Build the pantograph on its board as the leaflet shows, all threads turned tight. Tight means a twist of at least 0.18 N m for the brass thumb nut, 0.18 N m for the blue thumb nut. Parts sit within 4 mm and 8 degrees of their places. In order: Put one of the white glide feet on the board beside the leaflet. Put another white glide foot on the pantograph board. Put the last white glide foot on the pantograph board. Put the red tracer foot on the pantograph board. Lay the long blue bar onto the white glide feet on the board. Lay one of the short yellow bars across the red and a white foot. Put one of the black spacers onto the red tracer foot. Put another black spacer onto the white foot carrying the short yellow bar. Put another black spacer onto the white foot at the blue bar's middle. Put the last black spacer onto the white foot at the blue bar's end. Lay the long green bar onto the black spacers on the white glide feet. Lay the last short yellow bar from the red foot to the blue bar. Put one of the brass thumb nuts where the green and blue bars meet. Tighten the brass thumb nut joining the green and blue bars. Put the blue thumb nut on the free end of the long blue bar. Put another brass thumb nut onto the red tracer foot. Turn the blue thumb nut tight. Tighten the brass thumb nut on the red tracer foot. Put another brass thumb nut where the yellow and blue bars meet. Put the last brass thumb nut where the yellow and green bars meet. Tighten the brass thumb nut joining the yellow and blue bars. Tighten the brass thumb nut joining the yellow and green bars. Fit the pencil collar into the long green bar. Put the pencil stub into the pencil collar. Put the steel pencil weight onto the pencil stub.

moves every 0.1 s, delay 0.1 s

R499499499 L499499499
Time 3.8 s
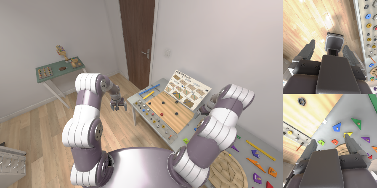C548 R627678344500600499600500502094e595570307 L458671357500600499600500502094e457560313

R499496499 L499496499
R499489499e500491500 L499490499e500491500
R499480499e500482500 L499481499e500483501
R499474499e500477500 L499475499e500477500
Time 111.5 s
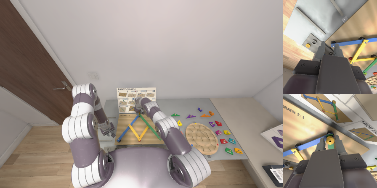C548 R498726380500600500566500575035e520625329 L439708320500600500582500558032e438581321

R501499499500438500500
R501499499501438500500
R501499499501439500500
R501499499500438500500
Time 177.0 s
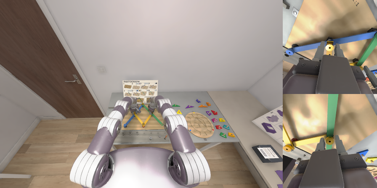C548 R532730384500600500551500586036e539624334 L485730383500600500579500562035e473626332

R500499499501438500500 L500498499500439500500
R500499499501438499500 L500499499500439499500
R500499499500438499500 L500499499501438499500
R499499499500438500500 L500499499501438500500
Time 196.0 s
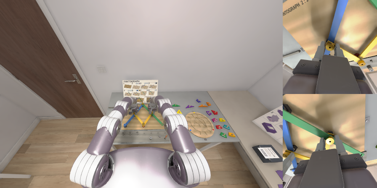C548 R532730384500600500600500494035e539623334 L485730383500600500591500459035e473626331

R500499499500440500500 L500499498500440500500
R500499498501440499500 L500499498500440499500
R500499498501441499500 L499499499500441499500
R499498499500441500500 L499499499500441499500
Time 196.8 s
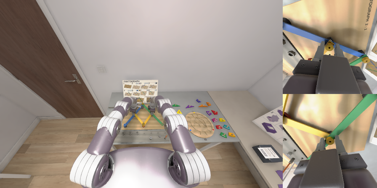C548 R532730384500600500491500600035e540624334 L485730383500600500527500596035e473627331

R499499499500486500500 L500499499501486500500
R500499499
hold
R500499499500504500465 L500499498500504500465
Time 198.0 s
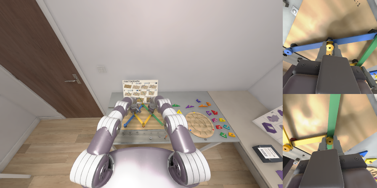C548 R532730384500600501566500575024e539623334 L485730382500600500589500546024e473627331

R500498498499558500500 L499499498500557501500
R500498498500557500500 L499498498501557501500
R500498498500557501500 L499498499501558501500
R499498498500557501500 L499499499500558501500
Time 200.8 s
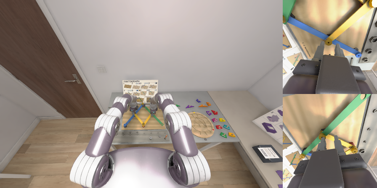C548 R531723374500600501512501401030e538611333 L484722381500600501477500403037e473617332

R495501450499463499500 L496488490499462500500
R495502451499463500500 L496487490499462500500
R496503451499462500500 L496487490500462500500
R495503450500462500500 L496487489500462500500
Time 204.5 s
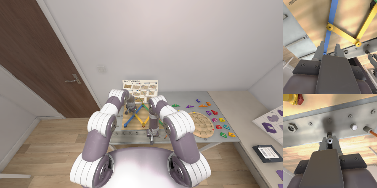C548 R527729321500600500600500503020e526603322 L481711372500600500583500445037e472599330

R531482531
R533485534e533487513 Le500501499
R533489535e532493510
R533494535
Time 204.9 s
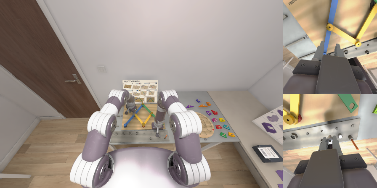C548 R539722334500600500600500503020e539596326 L480712372500600500583500445037e471599330

R533497536
R532498536
R527500528
R520501520
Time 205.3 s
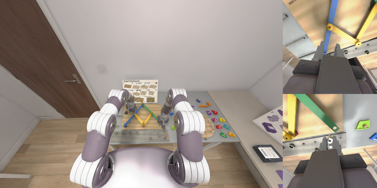C548 R552721349499600500600501503020e551595329 L480711372500600500583500445037e471598329

R511500510
hold
hold
hold
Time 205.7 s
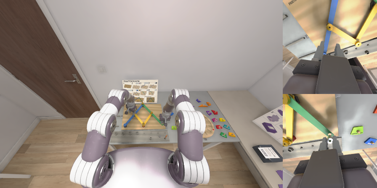C548 R556721352500600500600500503020e555597330 L480711372500600500583500445037e471598329

hold
hold
R500506500
R500512500
R499512499
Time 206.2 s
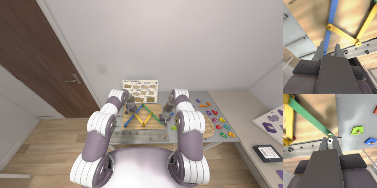C548 R556722353500600500600500503020e555598331 L480711372500600500583500445037e471598329

R499508499
hold
R500500499
hold
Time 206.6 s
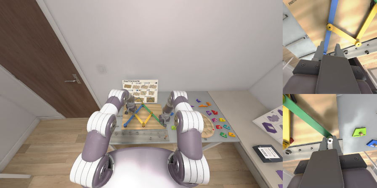C548 R556726353500600500600500503020e555602331 L480711372500600500583500445037e471598329

hold
R500504499
R499509498
R499508498
R499503500500500500511
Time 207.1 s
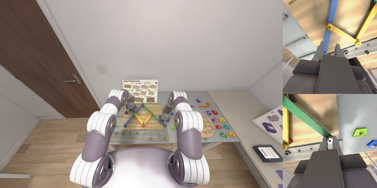C548 R556728352500600500600500503020e555604331 L480711372500600500583500445037e471598329

R500500499e500504496 Le500501502
R500500499
hold
hold
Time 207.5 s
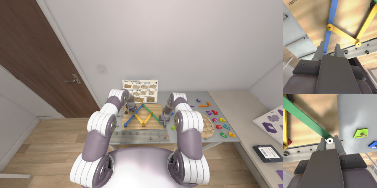C548 R556729352500600500600500503031e555605330 L480711372500600500583500445037e471598330

hold
R499490499
R500481496500500500489
R502476483
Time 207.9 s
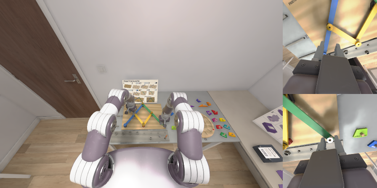C548 R556727352500600500600500503031e555604330 L480711372500600500583500445037e471598329

R504477467
R505478458
R506479455
R506484454
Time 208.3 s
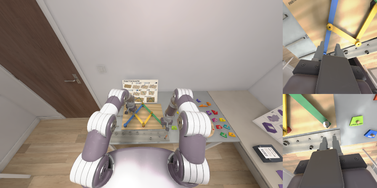C548 R558717340500600500600500503020e557593326 L480711372500600500583500445037e471598330

R506491455
R505497462500500500500
R503501472
R501502485
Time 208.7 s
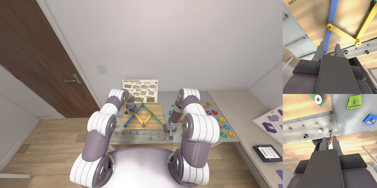C548 R560714325500600500600500503020e560587320 L480711372500600500583500445037e471598330

hold
hold
hold
R500508499
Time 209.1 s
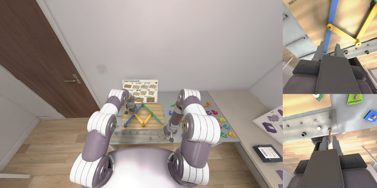C548 R561715321500600500600500503020e561587320 L480711372500600500583500445037e471598330

R500517499
R500521498
R500519499
R499513500
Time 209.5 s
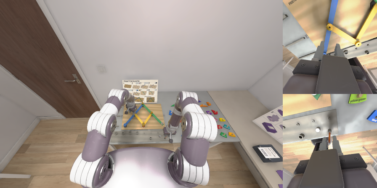C548 R561722321500600500600500503020e561593322 L480711372500600500583500445037e471598330

R499505500
hold
R500499499
R500499499500500500480
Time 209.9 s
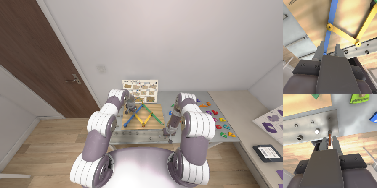C548 R561724321500600500600500503020e561597322 L480711372500600500583500445037e471598330

hold
hold
hold
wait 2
R499479499
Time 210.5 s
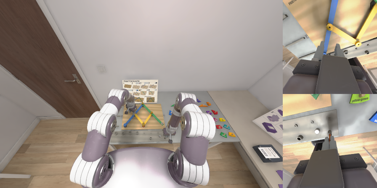C548 R561724321500600500600500503005e561597322 L480711372500600500583500445037e471598330

R499461502
R497462516
R495475531
R494482541
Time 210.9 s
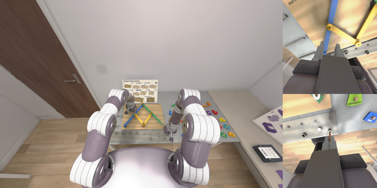C548 R561713324500600501600500503005e560586320 L480711372500600500583500445037e471598330

R494485544
R493489544
R493493542
R495498534
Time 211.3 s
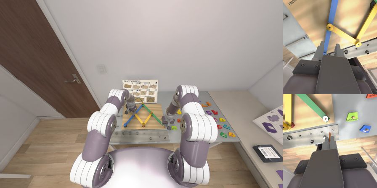C548 R558707341500600500600500503005e556582322 L480711372500600500583500445037e471598330

R496502524
R498502512
hold
hold
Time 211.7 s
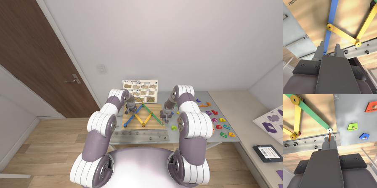C548 R557708352500600500600500503005e555586325 L480711372500600500583500445037e471598330

hold
hold
R500512499
R500524499
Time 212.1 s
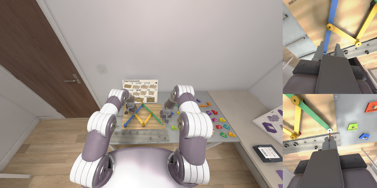C548 R557708353500600500600500503005e555585325 L480711372500600500583500445037e471598330

R500522499
R499511499
R499503499
R499500499
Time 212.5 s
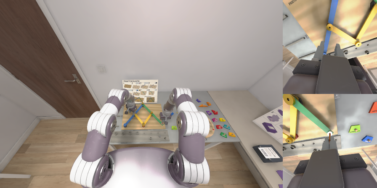C548 R557715353500600500600500503005e555592327 L480711372500600500583500445037e471598329

R500499499
hold
R500502499
R499513499
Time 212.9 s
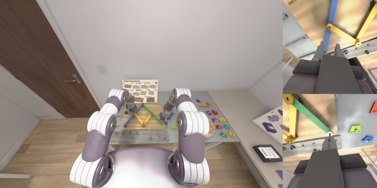C548 R557716353500600500600500503005e555593327 L480711372500600500583500445037e471598330

R499524499
R500520499
R500508499500500500514
hold
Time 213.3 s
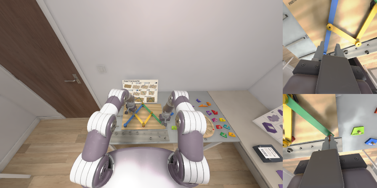C548 R557723352500600500600500503005e555600329 L480711372500600500583500445037e471598330

hold
hold
hold
hold
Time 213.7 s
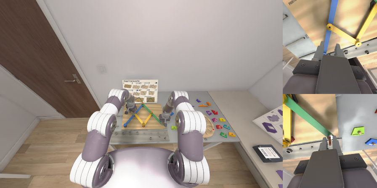C548 R557723352500600499600500503019e555600329 L480711372500600500583500445037e471598330

R500483499
R499468496501500500509
R494469482
R489484464500500500500
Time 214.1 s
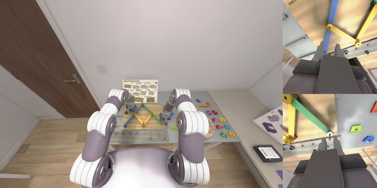C548 R556716351500600501600500503028e555594327 L480711372500600500583500445037e471598329

R487504456
R487521458
R489531461
R490534465
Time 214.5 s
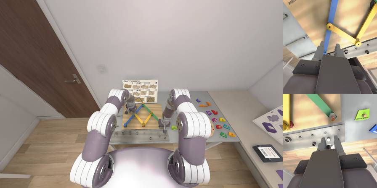C548 R551719335500600500600500503028e552591325 L480711372500600500583500445037e471598330

R492530473
R494523482
R497512491
hold
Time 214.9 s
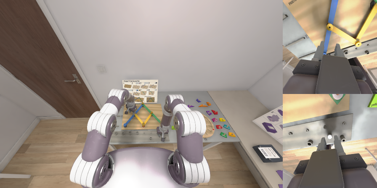C548 R549731325500600500600500503028e549603325 L480711372500600500583500445037e471598330

R500499499
hold
R500501499
R500512499
R500523499
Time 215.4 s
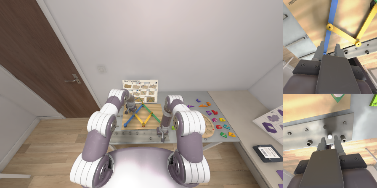C548 R549732325500600500600500503028e549604325 L480711372500600500583500445037e471598330

R499519499
R499508500
Re500502494 Le500501501
hold
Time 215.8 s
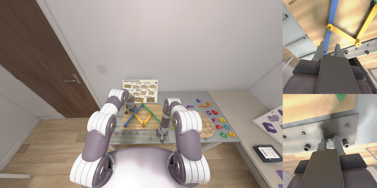C548 R548739325500600500600500503028e548611325 L480711372500600500583500445037e471598330

hold
R500499499500500500471
hold
hold
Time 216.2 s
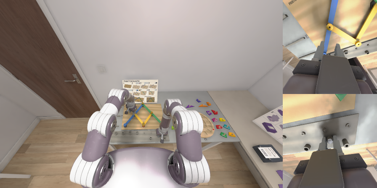C548 R548738325500600500600500503019e549611324 L480711372500600500583500445037e471598330

hold
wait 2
R500494499
R501485501
R503470511
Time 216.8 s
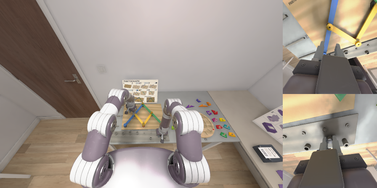C548 R549737325500600500600500503019e549610324 L480711372500600500583500445037e471598330

R506458521e506461504 Le500501499
R508452528e507457500 Le500502499
R509453531e507460494 Le500502499
R510460537
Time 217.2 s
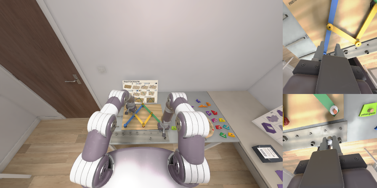C548 R551722334500600500600500503019e551598324 L480713372500600500583500445037e471600330

R512468541
R511477538
R508485529
R504493515
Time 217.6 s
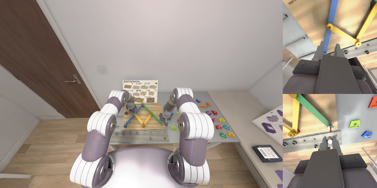C548 R555710350500600500600500503019e554588323 L480712372500600500583500445037e471600329

R501497504
R500498500
hold
R500501499
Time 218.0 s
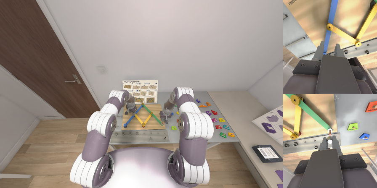C548 R556709352500600500600500503019e555588324 L480712372500600500583500445037e471600329

R500512499
R500522498
R500522498
R499514499
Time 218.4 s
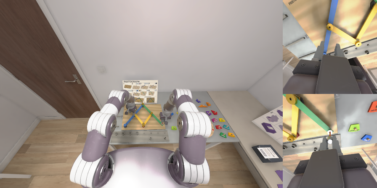C548 R556716352500600499600500503019e555592325 L480712372500600500583500445037e471600329

R499506499
hold
hold
hold
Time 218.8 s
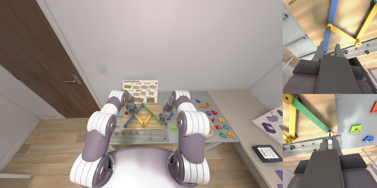C548 R556718352500600500600500503019e555596326 L480712372500600500583500445037e471600329

R500501499
R500503500
R499503500
R499502500500500500511
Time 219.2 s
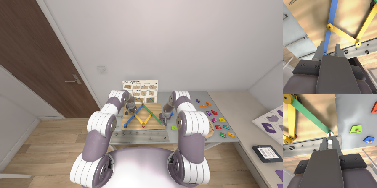C548 R556720352500600500600500503019e555597326 L480712372500600500583500445037e471600329

hold
hold
hold
hold
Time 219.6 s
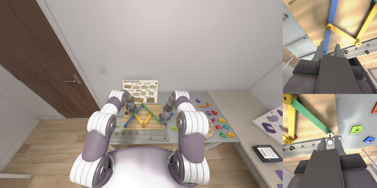C548 R556720353500600500600500503030e555597327 L480712372500600500583500445037e471600329

hold
R500488499
R500477498500500500540
R500468490500500500540
R500466481500500500540
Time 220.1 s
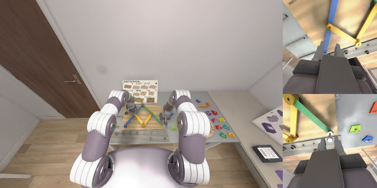C548 R556716352500600500600500503035e555593325 L480713372500600500583500445037e471600329

R500464476500500500514
R500466475
R500472478
R499481483
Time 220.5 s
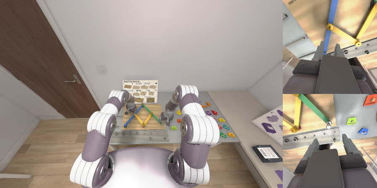C548 R557702344500600501600500503080e555579319 L480712372500600500583500445037e471600330

R499490491
hold
R500499499
hold
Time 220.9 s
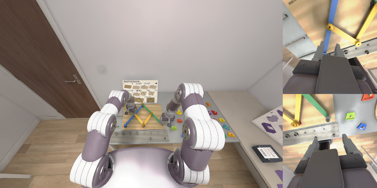C548 R557697340500600500600500503080e555574315 L480712372500600500583500445037e471600330

hold
hold
hold
hold
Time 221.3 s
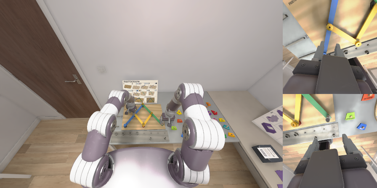C548 R557697340500600500600500503080e555574315 L480712372500600500583500445037e471600329

hold
hold
hold
hold
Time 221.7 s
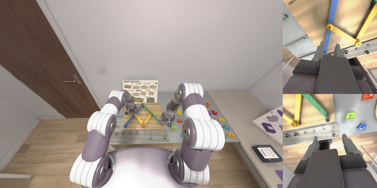C548 R557697340500600500600500503080e555574315 L480712372500600500583500445037e471600329

done
